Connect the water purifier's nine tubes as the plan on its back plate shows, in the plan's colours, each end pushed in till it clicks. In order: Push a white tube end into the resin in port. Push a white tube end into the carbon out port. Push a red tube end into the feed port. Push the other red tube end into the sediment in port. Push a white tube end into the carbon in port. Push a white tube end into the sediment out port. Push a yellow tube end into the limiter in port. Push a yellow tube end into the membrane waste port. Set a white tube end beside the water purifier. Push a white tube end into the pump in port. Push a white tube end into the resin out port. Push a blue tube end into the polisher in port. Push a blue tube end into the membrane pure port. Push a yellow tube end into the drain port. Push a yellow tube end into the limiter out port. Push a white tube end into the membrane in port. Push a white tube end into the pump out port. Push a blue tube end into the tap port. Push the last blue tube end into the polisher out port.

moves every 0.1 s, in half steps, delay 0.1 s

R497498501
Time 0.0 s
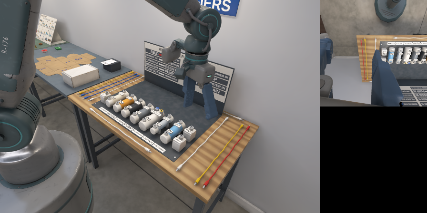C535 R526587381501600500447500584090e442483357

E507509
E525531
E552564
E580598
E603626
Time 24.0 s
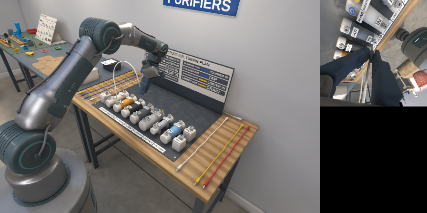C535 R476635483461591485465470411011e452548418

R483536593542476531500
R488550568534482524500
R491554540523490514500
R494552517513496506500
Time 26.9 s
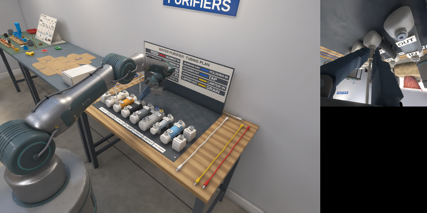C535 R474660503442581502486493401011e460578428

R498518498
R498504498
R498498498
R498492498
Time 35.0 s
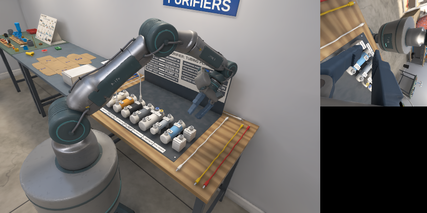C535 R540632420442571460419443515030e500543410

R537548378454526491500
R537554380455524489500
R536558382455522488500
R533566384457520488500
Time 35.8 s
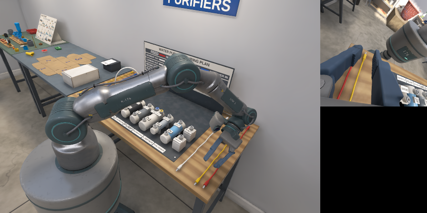C535 R553660374435553444426477564030e518568396

R497558470491502496500
R496542486
R495526495
R496514498
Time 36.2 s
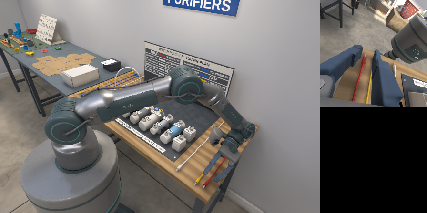C535 R552668371436552443427479564030e521574394

hold
hold
hold
hold
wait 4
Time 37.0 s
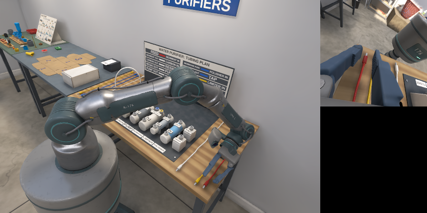C535 R552669371436552443426479564030e521575394

R496498504
hold
R496498504
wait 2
R498498498
R498502498500500500493
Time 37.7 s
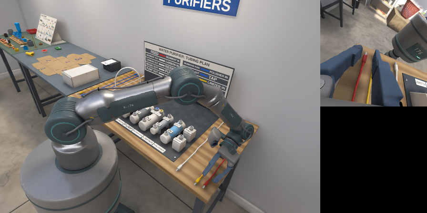C535 R552669372436552443426479564030e521575395

R497512494
R497522492500498500493
R497526492
R498526496
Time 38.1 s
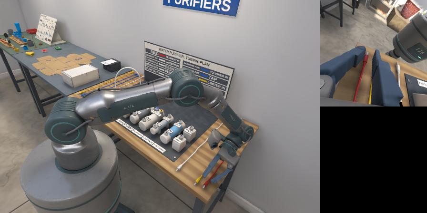C535 R552673370436552443426479564022e522578394

R498524498
R498520500
R498512500
R498510502500500500479
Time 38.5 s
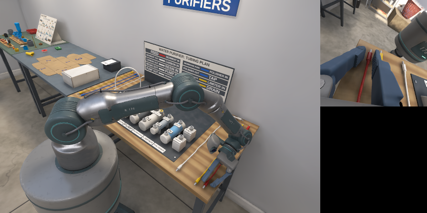C535 R552677370436551443426479564021e523581394

hold
hold
R494506502
hold
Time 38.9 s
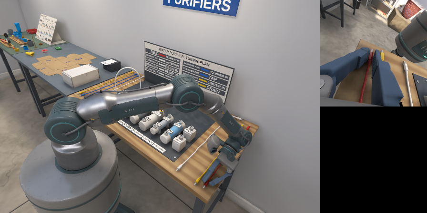C535 R553677370436551442426480564011e523582394

hold
hold
hold
R492502502
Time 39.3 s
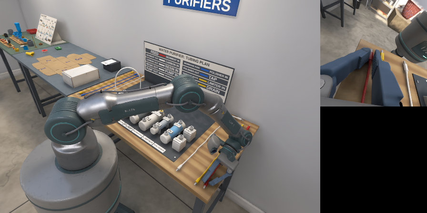C535 R553677370436551442426479564010e523582394

R492500502
R492490504
R494476504500500498500
R491452509500500496500
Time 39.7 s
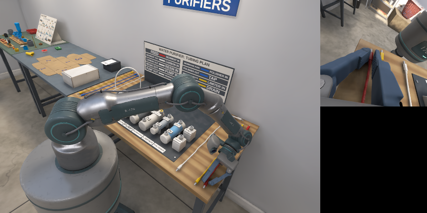C535 R552677370436551443426479564010e522580394

R483432519498502494500
R469416538493504488500
R454410555489506483500
R441410571488506476500
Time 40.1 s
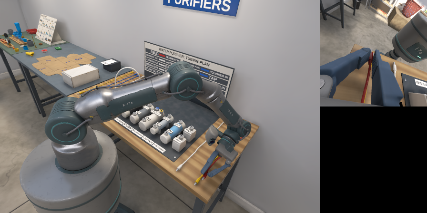C535 R547661377440554441426488566010e516563398

R435418581489508473500
R435428593493510469500
R438440601496512463500
R442448609501514461500
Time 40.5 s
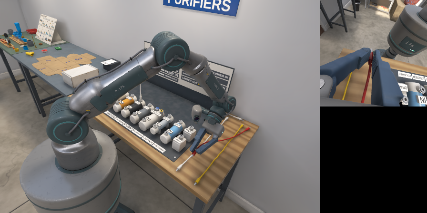C535 R536647393448562441428506569010e500542407

R445454617506516458500
R446458620511516457500
R447462624515516458500
R448464624518518461500
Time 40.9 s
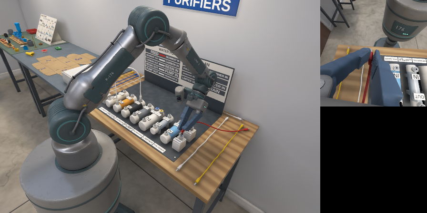C535 R525638417463577448440523576010e482527413

R448466624521518463500
R448466624524518464500
R447464625525516465500
R446462625527514468500
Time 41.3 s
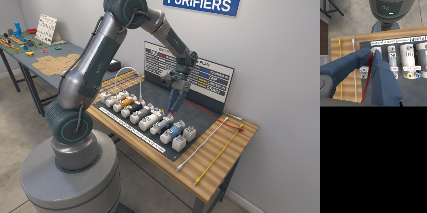C535 R514632442480591463456526586010e466517414

R445462625528512471500
R445464626528508472500
R446466627527504473500
R446466626528500474500
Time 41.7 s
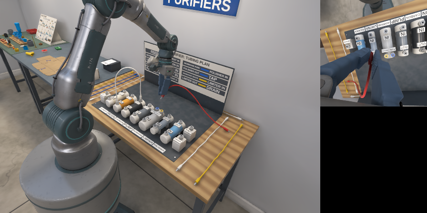C535 R501624471500598482468517593010e452512415

R444468624527494474500
R444470625526490475500
R441470625525486475500
R436472623526482476500
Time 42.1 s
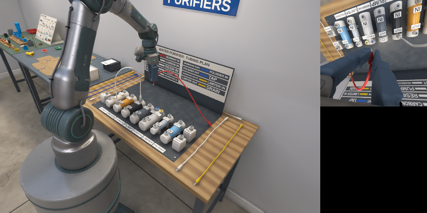C535 R491618493516599497466508594010e443512419

R430474618525482476500
R421482607523482479500
R412490595520484483500
R400508577517486483500
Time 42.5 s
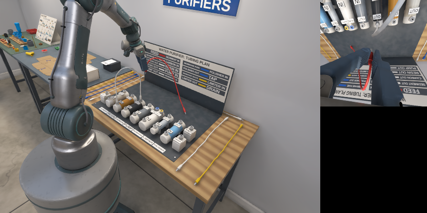C535 R476614516531594515455501589010e435513424

R389522560514488487500
R376538540510490490500
R372548524509490492500
R371556510509492493500
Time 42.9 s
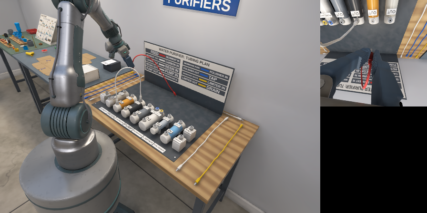C535 R449622528538589526448498585010e424515429

R373560500506492494500
R380564491506492494500
R388568485507492497500
R410566483506494499500
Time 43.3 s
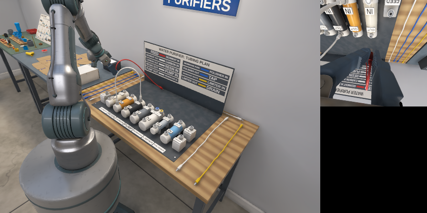C535 R424635528541586532444497582010e412520434

R434562483503496499500
R460552487502496501500
R479544492
R492532494
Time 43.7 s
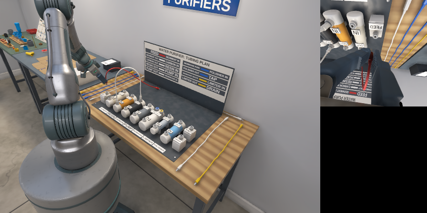C535 R414646526540585534442495581010e406524439

R497520498
R498508496
R500502497
hold
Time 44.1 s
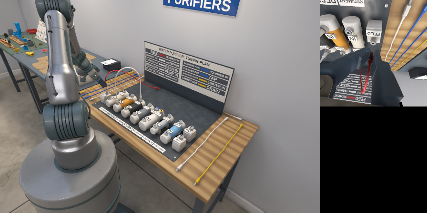C535 R413650525540585534441495581010e406526441

hold
hold
R500496497501500498500
hold
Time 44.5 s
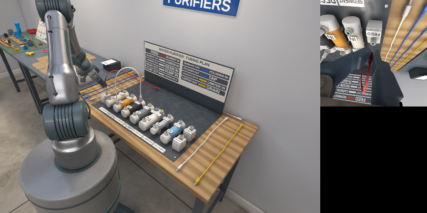C535 R414651525540585534441495581010e406526441

hold
hold
hold
hold
R502498494
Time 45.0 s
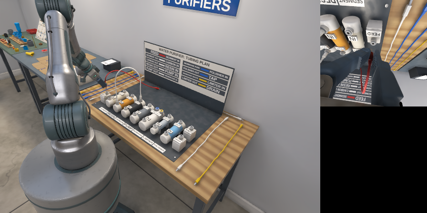C535 R413651525540585534441495581010e406526441

hold
hold
hold
R500502497503500502500
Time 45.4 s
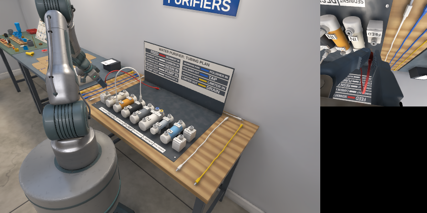C535 R414651525540585534441495581010e406526440

R500506497506500502500
R500512500509500504500
R499516502511500506500
R500520500
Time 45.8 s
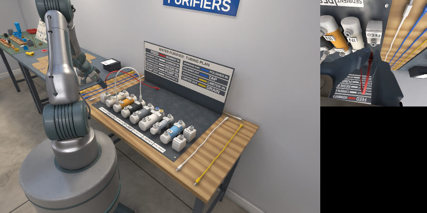C535 R414653526538584539442489581010e406526441

R500520497504500501500
R498520499
R498520496
R500522497
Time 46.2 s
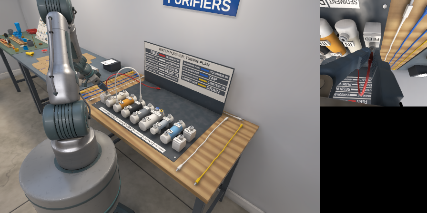C535 R414657526537583540442487580010e405528443

R501528496
R501534496
R501538496
R501538496
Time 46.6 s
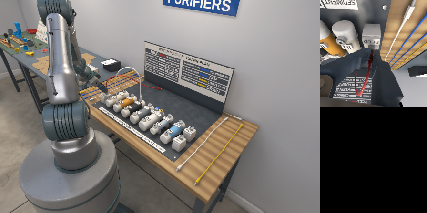C535 R414660526539582542441487580009e404530445

R502528494
R502516494
R502504494
R502496494
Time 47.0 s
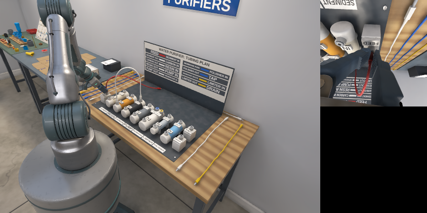C535 R414660526539583541441487580009e404530445

R502490494
hold
hold
hold
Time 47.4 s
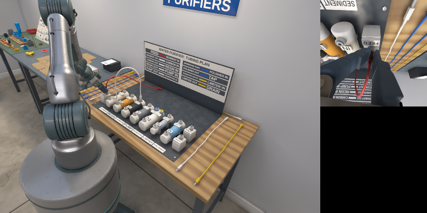C535 R414660526537584540442487580010e405529445

R502490494500500500520
hold
hold
hold
R502494494
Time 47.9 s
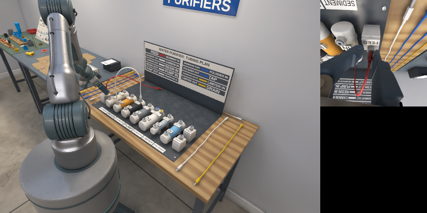C535 R414660526536584540441487580030e405529444

R500494493
R498492493
R490486493
R482476491
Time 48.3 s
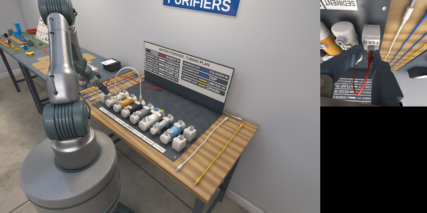C535 R413659526537584540441487580030e405529444

R472468487
R466460485500498497500
R461446488496486489500
R462428494489470482500
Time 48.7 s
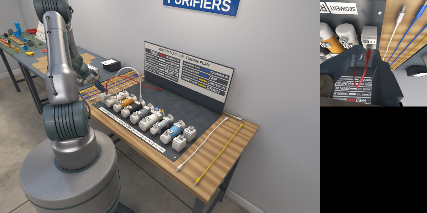C535 R406651523538583541438490578030e402525438

R474422507481454472500
R490424520476444464500
R506438530472440461500
R517450535470440460500
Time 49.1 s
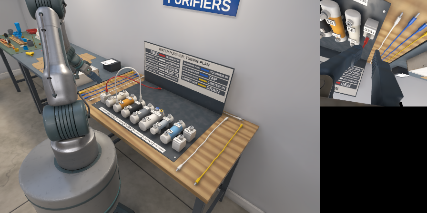C535 R403636527542581542415518550030e402521433

R530460538467440461500
R538466537467442463500
R547472536465444464500
R553478535465446464500
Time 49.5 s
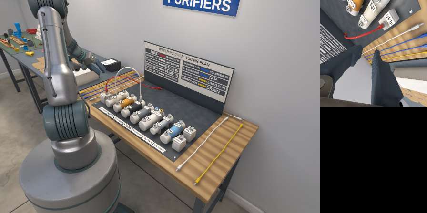C535 R410630534545579542411545511030e405522435

R563484535465448466500
R572490535465448467500
R581498532463448469500
R587502530461450470500
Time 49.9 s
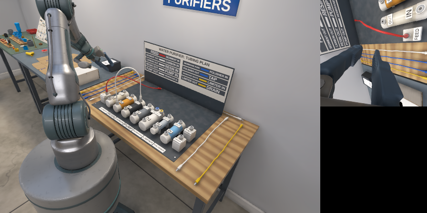C535 R423628542548578539428561466030e411524440

R592506527461452471500
R595512526462452473500
R599516525463454476500
R602520522463454478500
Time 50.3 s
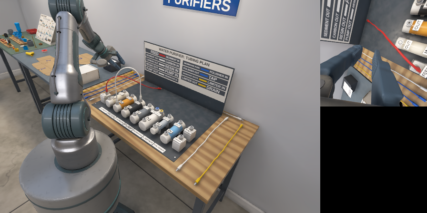C535 R445631549551579533463555426030e419529447

R606524521464454477500
R604528520462454477500
R604530520462454478500
R602534522464454479500
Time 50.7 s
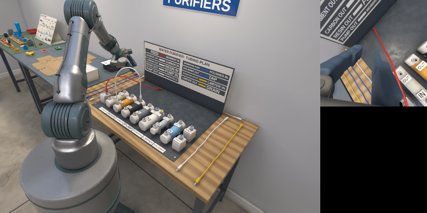C535 R467637554553580529498535406030e428536454

R602542522464452480500
R599548524462452480500
R594556525463454479500
R587564525466458480500
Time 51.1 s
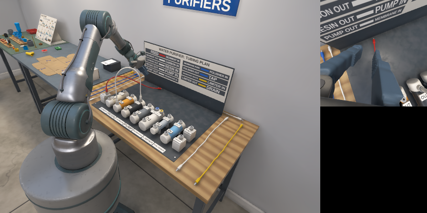C535 R486646559555580525529510405030e439548461

R575568519473464484500
R559568515479472488500
R540562509488482492500
R522554506495490496500
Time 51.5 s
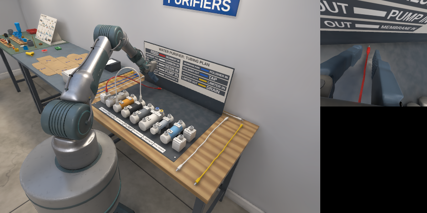C535 R501661563557579523550489414030e446563468

R510538501
R504524498
R502510499502500499500
R499504498
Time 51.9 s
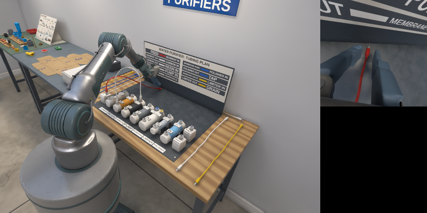C535 R503668563557579523552487415030e447567469

hold
hold
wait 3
R502498499
R504502503501498497494
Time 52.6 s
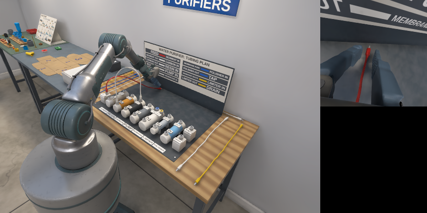C535 R503669564557579523552487415030e447568469

R510510506501496497500
R513518512501496497492
R513522509501496497500
R509526505
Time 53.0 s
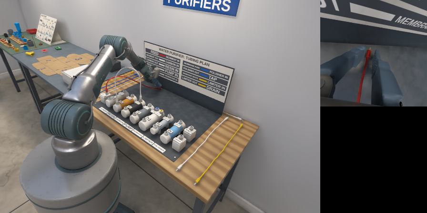C535 R505673566558577525554487417022e448572471

R504522500
R499522498
R498512496
R499508496
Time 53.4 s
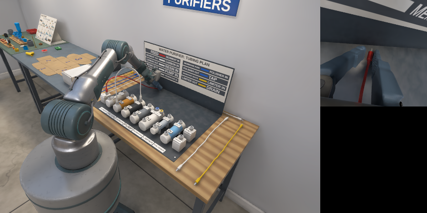C535 R506677566559577526554487417022e448576472

hold
R499510496500500500478
hold
hold
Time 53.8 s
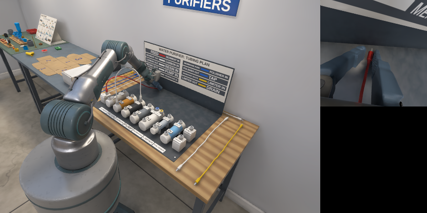C535 R506677566559577526554487417016e448576472

hold
hold
hold
hold
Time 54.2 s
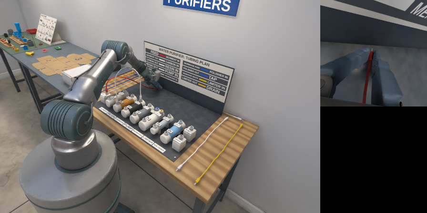C535 R506677566559577526554487417011e448576472

R499508496
R499504496
R499494496
R496480495501500502500
R486456492506506504500
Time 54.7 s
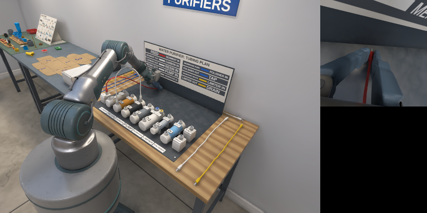C535 R506677567559577526554486417011e448575471

R474434484509516507500
R452422470517530512500
R432422456524544515500
R418426445529554518500
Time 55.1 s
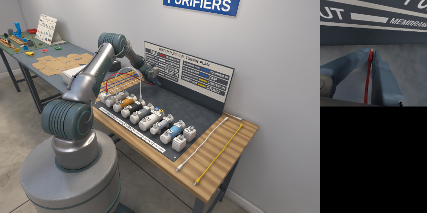C535 R497662562557578524538501407011e443560467

R413434440531560520500
R416444438533562519500
R419450439536562519500
R421458445538562518500
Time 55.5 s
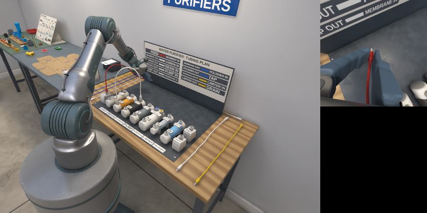C535 R482652551556580520501524403011e434544459

R423462450538562519500
R425468457539562518500
R428470460540562518500
R431474463541562517500
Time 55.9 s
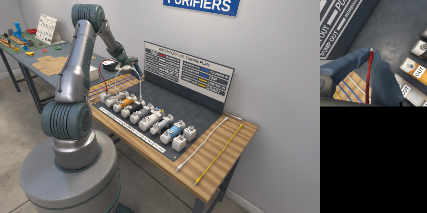C535 R467644542554582520457547423011e427534452

R432476463541562516500
R434476461541564518500
R436476458542564520500
R438476454542562520500
